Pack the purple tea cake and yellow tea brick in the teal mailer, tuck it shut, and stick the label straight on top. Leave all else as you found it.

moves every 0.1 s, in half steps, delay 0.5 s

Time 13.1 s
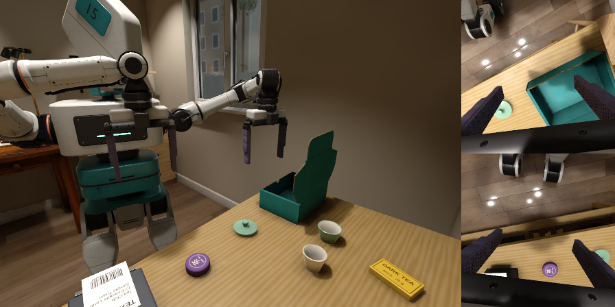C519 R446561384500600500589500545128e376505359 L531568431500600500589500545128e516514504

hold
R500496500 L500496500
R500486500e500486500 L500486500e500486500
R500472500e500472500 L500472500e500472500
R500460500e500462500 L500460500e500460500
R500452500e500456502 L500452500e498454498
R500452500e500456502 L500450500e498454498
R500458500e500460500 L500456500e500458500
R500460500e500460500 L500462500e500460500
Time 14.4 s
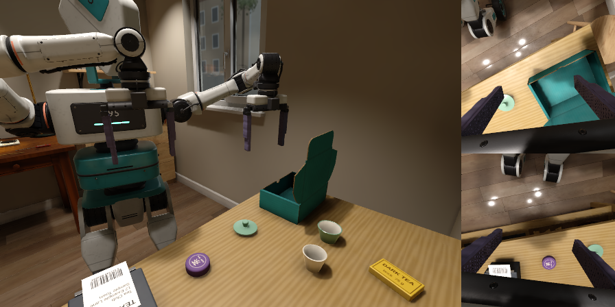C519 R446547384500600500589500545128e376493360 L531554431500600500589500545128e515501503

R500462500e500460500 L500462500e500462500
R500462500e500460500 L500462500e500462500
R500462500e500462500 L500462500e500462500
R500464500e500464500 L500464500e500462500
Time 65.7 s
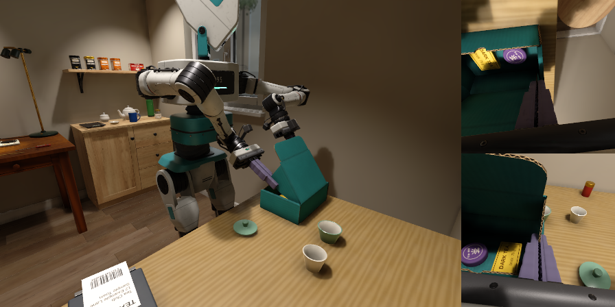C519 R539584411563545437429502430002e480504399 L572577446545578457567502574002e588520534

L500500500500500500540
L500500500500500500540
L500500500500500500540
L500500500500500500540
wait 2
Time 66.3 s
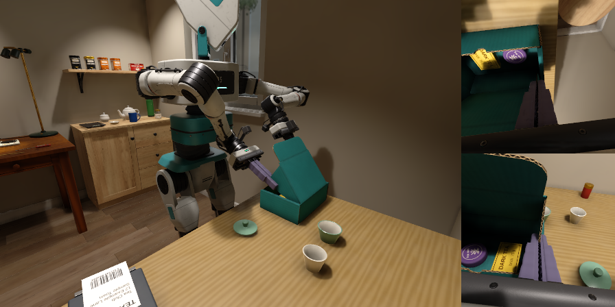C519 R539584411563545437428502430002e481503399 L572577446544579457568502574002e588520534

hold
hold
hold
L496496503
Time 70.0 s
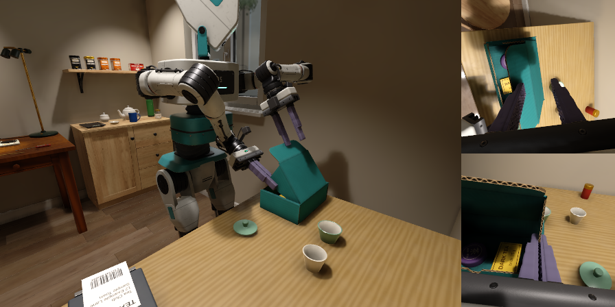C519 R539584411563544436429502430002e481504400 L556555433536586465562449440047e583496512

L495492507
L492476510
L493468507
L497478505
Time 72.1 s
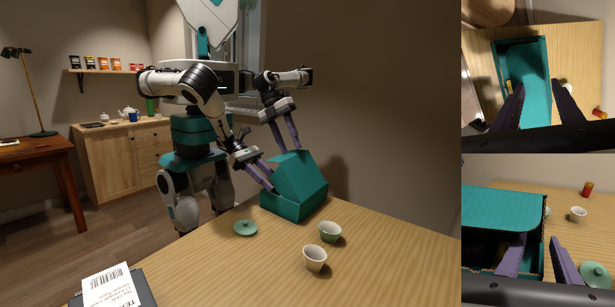C519 R539584411563545437428502430043e481504400 L556560434536587465563450440048e583499512

R485492517502500502500
R456478547505500507500
R436460561510500512500
R431446555518500519500e479456484
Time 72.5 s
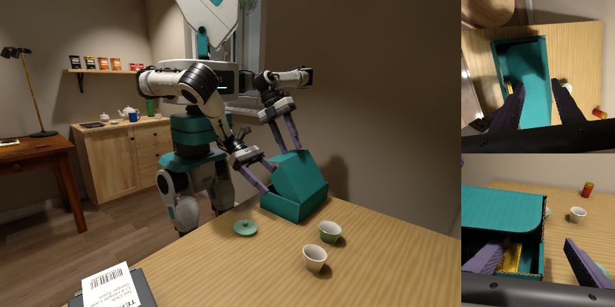C519 R539584411563545437428502430096e481504399 L556560434536587465563450440048e583499512

R439432532523500524500e450428469
R449420501523500524500e415410457
R470420471521498525500 L500500500
R496428446523498524500
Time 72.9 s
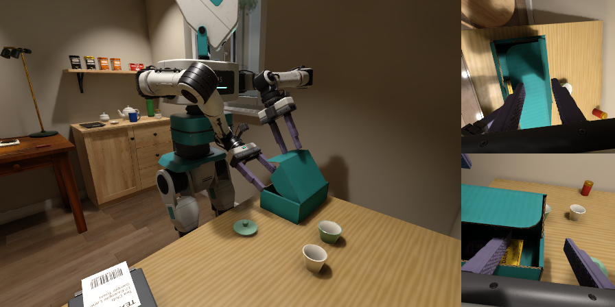C519 R533581417561550439429502430096e480502399 L556560434536587465563450440048e583499512

R524442433525500524500
R548460428525500524500
R565478431523498524500
R576496439522498522500
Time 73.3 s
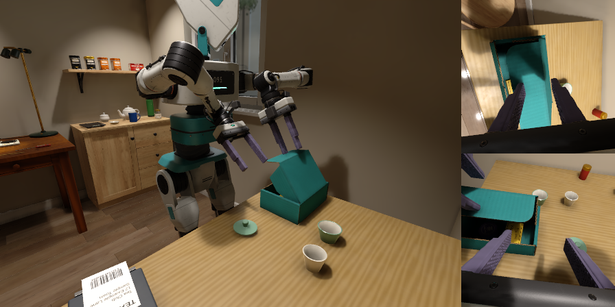C519 R521565422552568448429501430096e463484390 L556560434536587465563450440048e583499512

R585514452522498522500e557514512
R589526463522498522500
R589540476520498521500
R589552486517498517500
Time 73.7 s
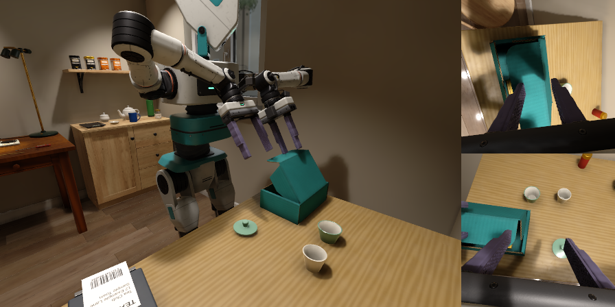C519 R528554407538585462429500430096e447479386 L556560434536587465563450440047e583499512

R587560498510498512500
R585568507
R576576515
R565586521
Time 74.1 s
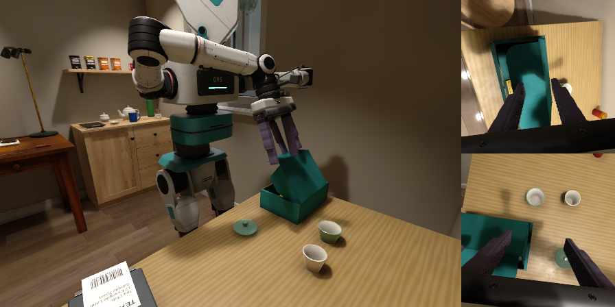C519 R546557397522595479430500429096e463484390 L556560434536587465563450440047e583499512

R543586525
R515580526
R496566521
R489550518
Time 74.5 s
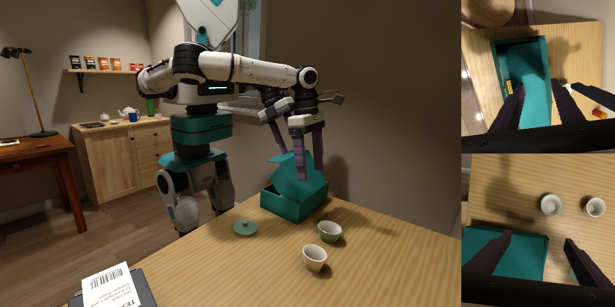C519 R565571397514598487430500428096e483496402 L556560434536587465563450440047e583499512

R490530512
R493514505
hold
hold
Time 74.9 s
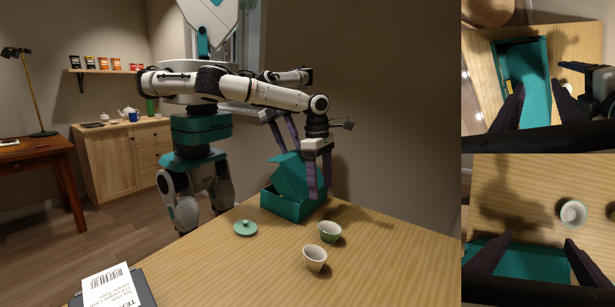C519 R572588402514598486430500428096e489506408 L556560434536587465563450440048e583499512

L500520500
L498538502
L500546502
L502546500
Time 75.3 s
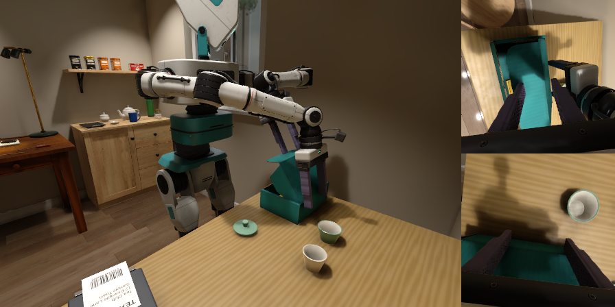C519 R570593404515598485430500428096e488507407 L556560434536587465563450440048e583499512

L504546497
L506546497
L505544495
L505540495500500498500
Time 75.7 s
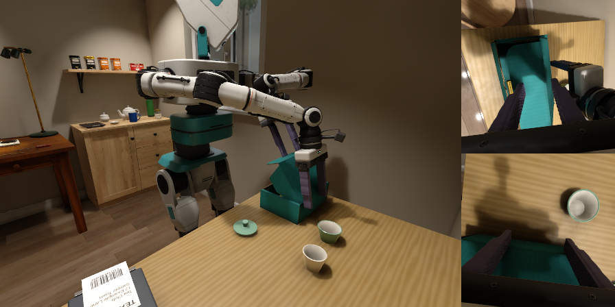C519 R570593404515598485430500428096e488507407 L556565434536587465563450440048e583502512

L504538497e497516496
L500536502502500500500e497514496
L499530504507500507500e500506500
L499522504515500516500e500500500
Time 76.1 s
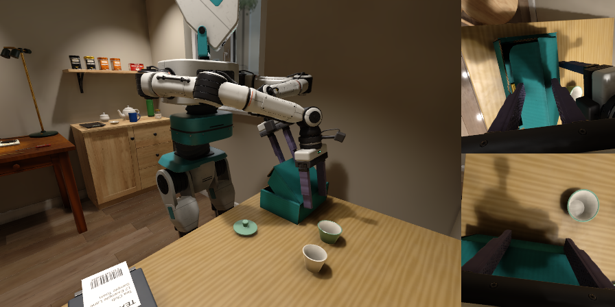C519 R570593404515598485430500428096e488507407 L556575434535587465563450440048e583507511

L499516504518500519500e500504502
L497514505517500517500e500504500
L497514505515498514500
L495510505512498512500
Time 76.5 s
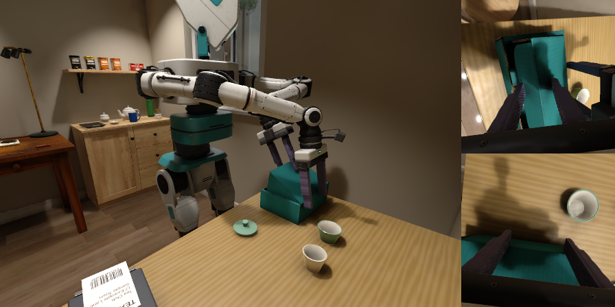C519 R570593404515598485430500428096e488507407 L555582434535587466562451439049e582510511

L488500512
L480492522503500504500
L478494522
L482502515
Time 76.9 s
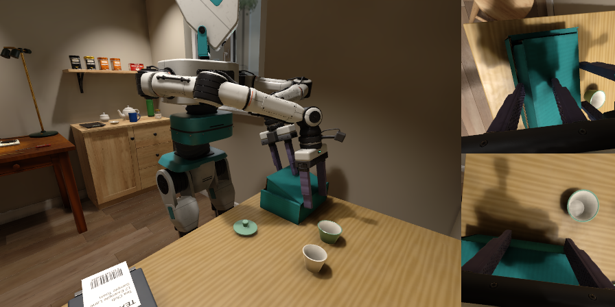C519 R570593404515598485430500428096e488507407 L554585435524594476567466434049e582510510

L490518510
L493534507
L497536505
L498532502
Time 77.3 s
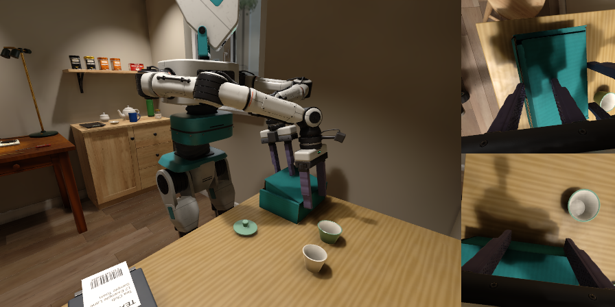C519 R570594405515598485430500428096e488508407 L551584438520596481569472433048e582510511

L498524502
L500518500
L500510500
hold
